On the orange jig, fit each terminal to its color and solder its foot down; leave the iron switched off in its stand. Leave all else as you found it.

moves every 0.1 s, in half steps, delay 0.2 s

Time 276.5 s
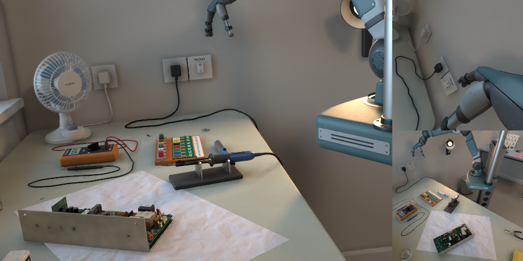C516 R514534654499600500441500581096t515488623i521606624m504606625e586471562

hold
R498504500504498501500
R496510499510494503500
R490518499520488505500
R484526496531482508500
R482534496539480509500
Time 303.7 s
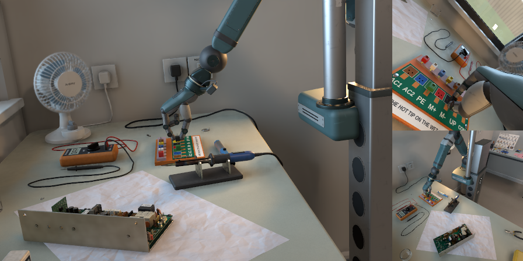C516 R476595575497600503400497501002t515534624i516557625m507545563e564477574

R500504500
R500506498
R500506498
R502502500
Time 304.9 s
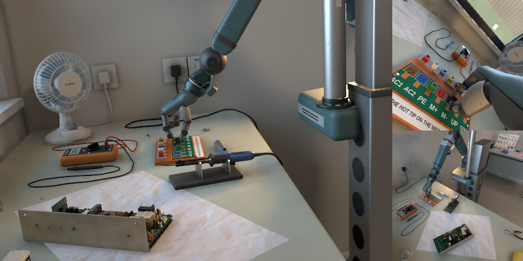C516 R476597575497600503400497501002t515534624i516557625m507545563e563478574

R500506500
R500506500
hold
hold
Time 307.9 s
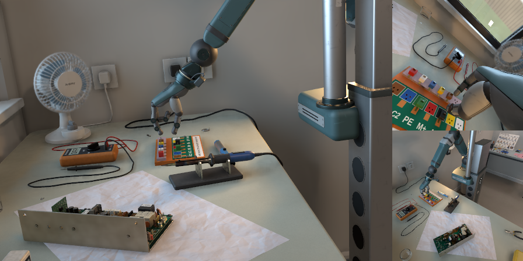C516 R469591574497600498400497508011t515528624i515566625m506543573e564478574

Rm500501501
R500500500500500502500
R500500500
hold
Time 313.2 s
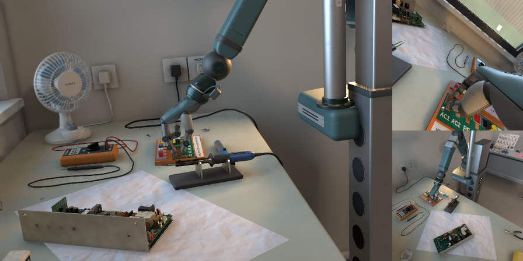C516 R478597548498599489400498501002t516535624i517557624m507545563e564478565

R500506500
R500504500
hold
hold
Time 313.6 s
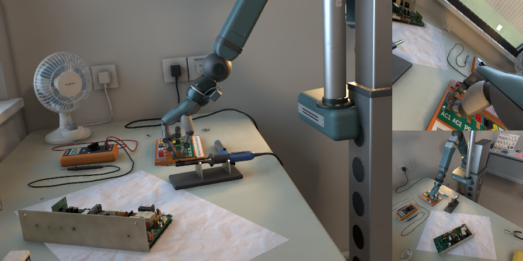C516 R478598548498599489400498501002t516535624i517557624m507545563e563478565

Rt501507498i501494498
Rt500499500i500499500
Rt500498500i500502500
Rt500496500i500504500
hold
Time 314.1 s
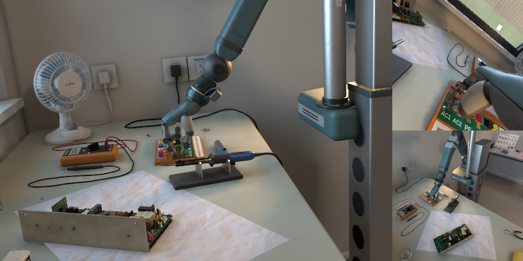C516 R478598548498599489400498501003t516534624i517558625m507545563e563478565

hold
Rt500498500
Rt500498500
hold
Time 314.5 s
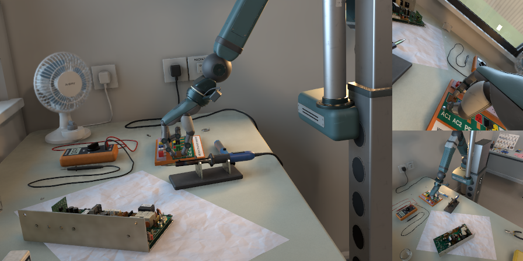C516 R478598548498599489400498501007t516531624i517562624m507545563e563478565

hold
Rt500498501
R500498500
R500494500
R500486500
R500476502i499501500m500499504
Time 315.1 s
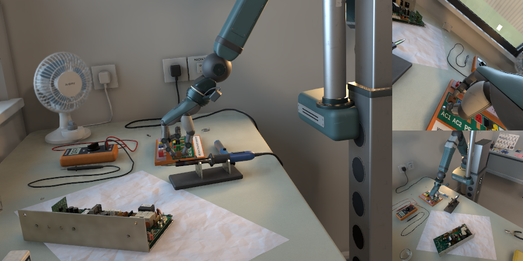C516 R478598548498599489400498501009t516530624i517562625m507545563e563478565

R497470504i499503501m500498507
R492472513502500500500t500499500m500498508
R484478526506498501500t499499500m500500504
R477490539510494499500i499501500m500501504
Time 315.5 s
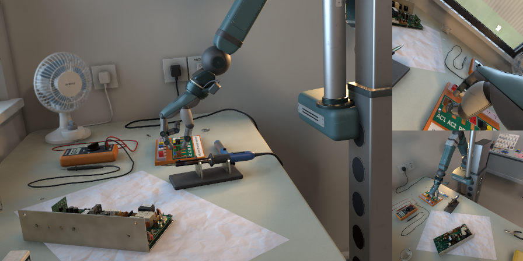C516 R477592549498599490400498501010t516529624i516564625m507543568e566476565

R469496548512494500500m500500502
R469500552512494502500m500500502
R469500552512494502500m499500502
R474502545512494502500
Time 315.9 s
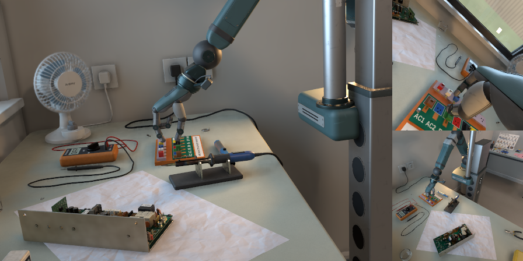C516 R472590558498600497400498497011t515528624i515565625m507543573e565477568

R481502534508496501500
R489500521504498501500
hold
hold
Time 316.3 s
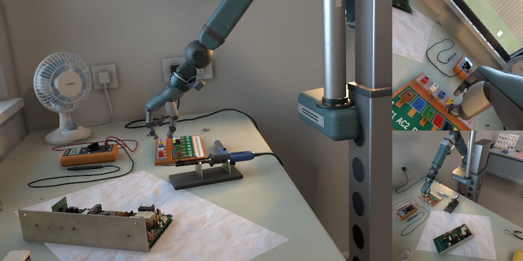C516 R467591567497600504400498493012t515528624i515566625m506543574e562479571

hold
R496510501
R490520501
R492524501
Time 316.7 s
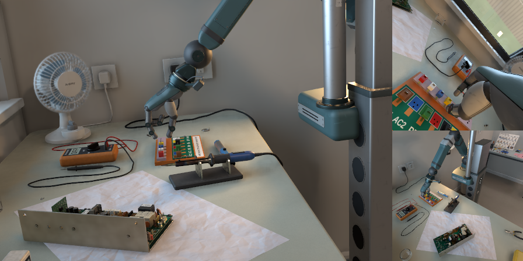C516 R467591567497600505400498493012t515528624i515566625m506543574e561479571

R496524499t500505500i500496500
R498516500t500505499i500495499
R500508500t500504500i500496500
Rt500505499i501495499
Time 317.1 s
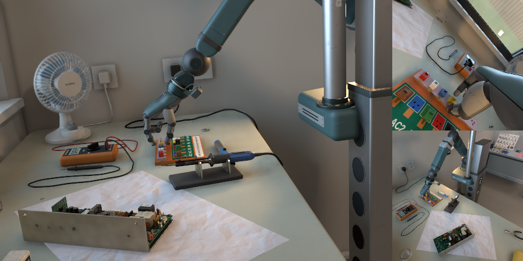C516 R465596567498600505400498493009t515530624i515564625m506543574e558482571

Rt501510497i502490497m500500497
R500500500t501511497i502489497
Rt501513496i502488496m500500497
Rt501514495i501488495m500500497
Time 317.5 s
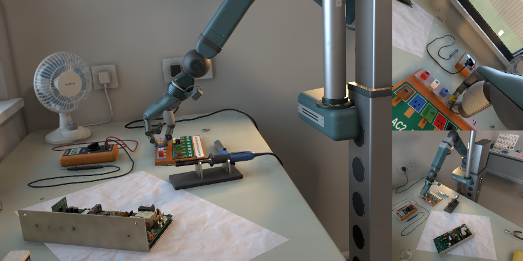C516 R465597567497600505400498493001t515534623i516558624m506543573e557483571

Rt502515495i502487495m500500497
Rm500500497
Rm500500497
Rm500500497
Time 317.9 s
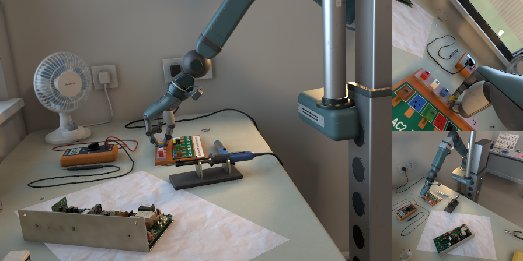C516 R465597567497600505400498493001t515535624i516557624m506544570e557483571

hold
R500492500m500500497
R500482500
R502472502
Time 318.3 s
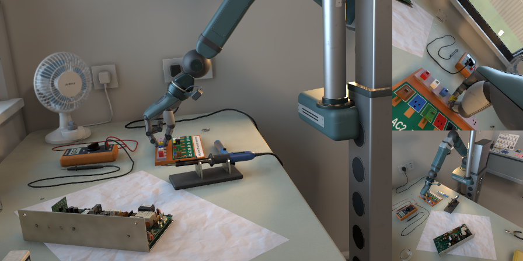C516 R465597567497600505400498493001t515535624i517557624m506544566e557483571

R505468507502500500500m500501498
R512472516
R521478527502502500500
R529488538502504498500
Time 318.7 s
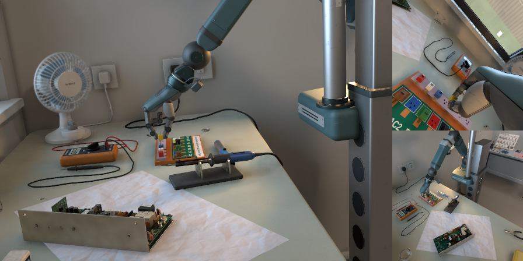C516 R466591568497600505400497493001t515535624i517557624m506544563e560480571

R531498542502504498500
R531508542504504501500
R527514538504504501500
R521522527
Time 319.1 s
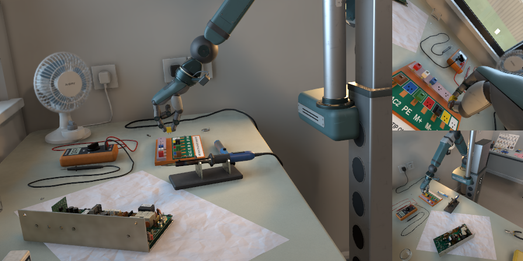C516 R472589576498600507400498496001t515535624i517557624m506545563e565476574

R512528518
R505524509
R501516504
R500510502500500500500
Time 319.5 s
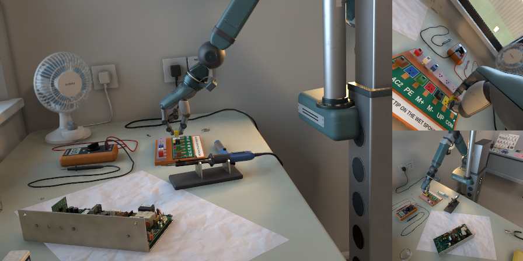C516 R476594581498600509400498498001t515535624i517557624m506545563e565477576

hold
hold
hold
R500502498
R502506498
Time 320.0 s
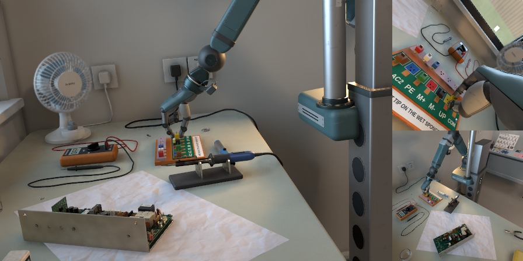C516 R476596582498600509400498498001t515535624i517557624m506545563e564478576

hold
R502502500
hold
R500502502
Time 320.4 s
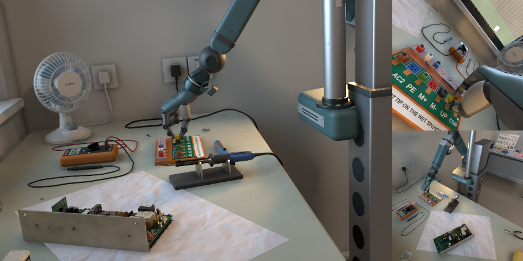C516 R476596582498600509400498498001t515535624i517557624m506545563e563478576

R498500500
hold
hold
R500500498
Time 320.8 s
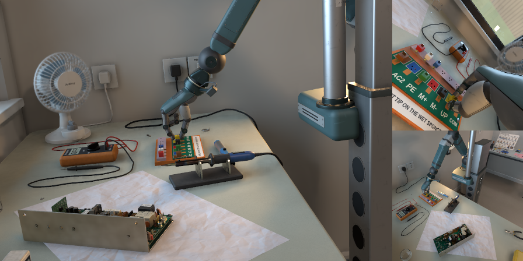C516 R476597582498600509400498498001t515535624i517557624m506545563e563478576

R500502500
R500504500
R500506500
R500506500
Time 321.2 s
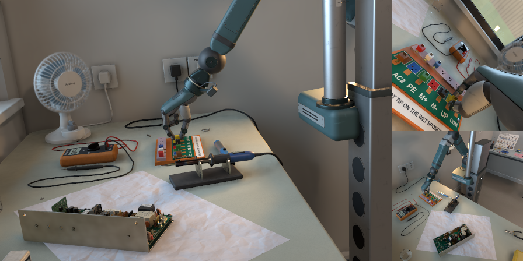C516 R476597581498600509400498498001t515535624i517557624m506545563e563478576

hold
hold
Rt501508498i500494498
Rt500499500i500499500
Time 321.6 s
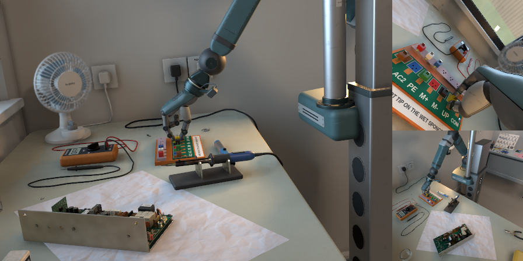C516 R476598581498600509400498498001t515535624i517557624m506545563e562479576

Rt500498500i500502500
Rt500496500i500504500
hold
hold
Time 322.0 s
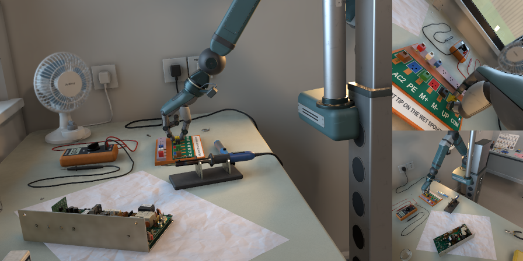C516 R476598581498600509400498498003t515533624i516559625m506545563e562479576

Rt500497500
hold
hold
Rt500497501
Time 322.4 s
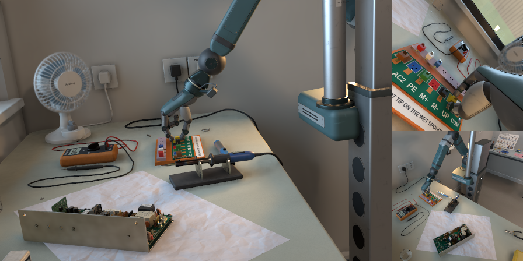C516 R476598581498600509400498498006t515532623i516562625m506545563e562479576

Rt501497501
hold
R502496500
R502488500
R500476498m500500502
R499468496i500502500m500499505
